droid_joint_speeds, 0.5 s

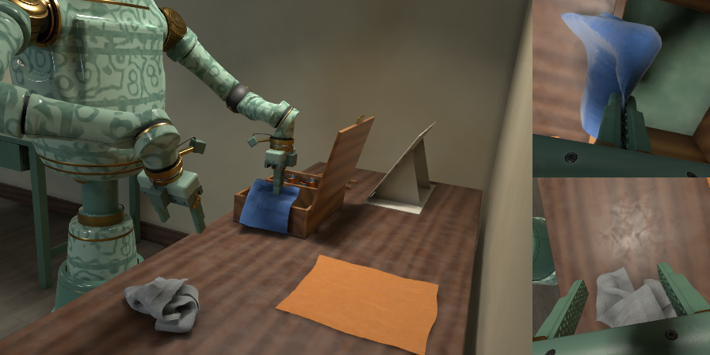R joints 54 51 -72 97 108 -76 -30, 428 -198 168, -2 44 -90, 100 0 -2, 78. L joints 37 39 -50 94 86 -110 76, 434 250 120, 1 -1 -100, -1 100 -1, 4. Torso joints 481. Base. Camera 944 -900 516, -41 87 -28, 89 45 7

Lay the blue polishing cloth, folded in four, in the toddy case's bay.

[0.00, 0.00, 0.00, 0.00, 0.00, 0.00, 0.00, 0.29, -0.06, 0.02, 0.03, -0.09, -0.08, 0.14, -0.17, 0.98, 0.000, 0.000, 0.000, 0.000]
